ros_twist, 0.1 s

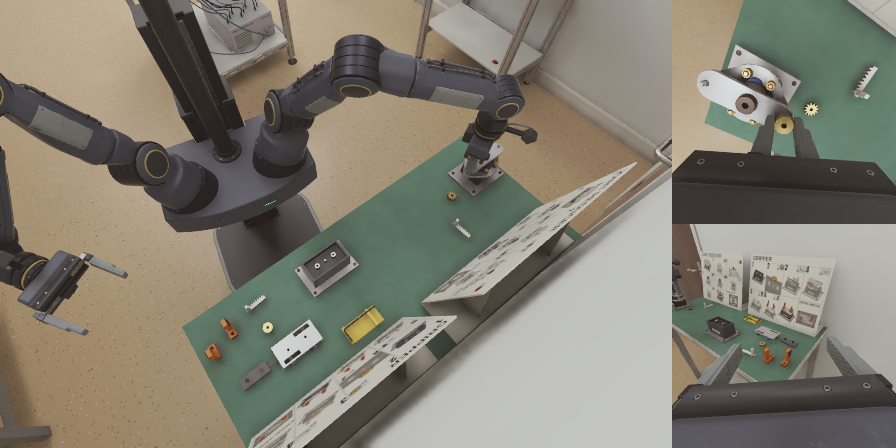R 406 -313 213, 68 71 -20, 73 -67 11, 110. L 385 576 101, 0 0 -100, 59 -81 0, 23. Base. Camera 777 53 890, -43 15 -89, 41 91 -4

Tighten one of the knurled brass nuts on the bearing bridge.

right_twist: {linear: {x: 0.000, y: 0.000, z: 0.000}, angular: {x: 0.00, y: 0.00, z: 0.00}}
right_gripper: {position: 0.110}
left_twist: {linear: {x: 0.000, y: 0.000, z: 0.000}, angular: {x: 0.00, y: 0.00, z: -1.84}}
left_gripper: {position: 0.000}
cmd_vel: {linear: {x: 0.000, y: 0.000}, angular: {z: 0.00}}
